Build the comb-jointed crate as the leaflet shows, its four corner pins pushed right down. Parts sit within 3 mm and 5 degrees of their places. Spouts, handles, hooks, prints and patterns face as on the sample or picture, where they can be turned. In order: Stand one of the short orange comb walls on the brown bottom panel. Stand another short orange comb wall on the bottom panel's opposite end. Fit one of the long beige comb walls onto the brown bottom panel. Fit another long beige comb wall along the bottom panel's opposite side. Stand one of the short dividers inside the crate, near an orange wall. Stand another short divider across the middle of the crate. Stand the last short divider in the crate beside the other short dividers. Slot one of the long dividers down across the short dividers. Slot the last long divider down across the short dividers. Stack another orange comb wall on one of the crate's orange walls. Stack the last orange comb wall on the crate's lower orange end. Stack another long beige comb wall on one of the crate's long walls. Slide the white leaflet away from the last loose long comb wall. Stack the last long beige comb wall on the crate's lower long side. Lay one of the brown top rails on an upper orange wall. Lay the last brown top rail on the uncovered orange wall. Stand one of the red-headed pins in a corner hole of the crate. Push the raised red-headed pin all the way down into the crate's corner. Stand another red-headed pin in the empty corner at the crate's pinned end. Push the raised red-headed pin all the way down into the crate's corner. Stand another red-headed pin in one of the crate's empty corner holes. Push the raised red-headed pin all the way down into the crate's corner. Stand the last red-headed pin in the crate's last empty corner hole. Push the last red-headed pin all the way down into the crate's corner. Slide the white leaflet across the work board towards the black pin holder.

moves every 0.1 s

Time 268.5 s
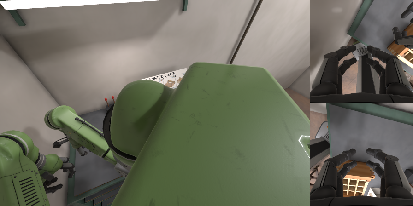C546 R419652322500600500443500582024t518480647i518520646m482520647r482480647e484617291 L415634284500600500558500582024t518520647i518480646m482480647r482520646e457595223 E420546

R502500513500500497500t500504499i500496499m500495499r500505499
R503500525500500495500t500501500i500499500m500499500r500501500
R504500536500500493500
R505501546499500492500
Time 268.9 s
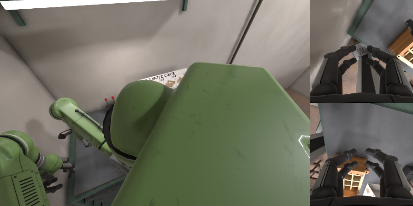C546 R420652334509600499443506582021t518482647i518518646m482519646r482481646e479613295 L415634284500600500558500582024t518520647i518480646m482480647r482520646e457595223 E420546

R507501551499500491500
R509501553500500489500
R510501553501500488500
R512501553500499488500
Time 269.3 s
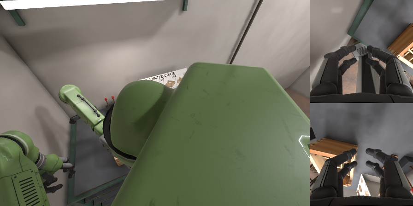C546 R424653357525597497445517582021t518481647i518518646m482519646r482481646e469605308 L415634284500600500558500582024t518520647i518480646m482480647r482520646e457595223 E420546

R515501552500499488500
R519501551500500488500
R524502549501500487500
R529502546500499486500e487487533
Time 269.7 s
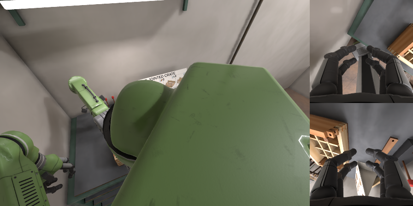C546 R434654378543590495449528581021t518481647i518518646m482519646r482481646e461599323 L415634284500600500558500582024t518520647i518480646m482480647r482520646e457595223 E420546

R533503542500499485500e490490531
R539503537500499485500
R544503531500499484500
R547502526500499484500
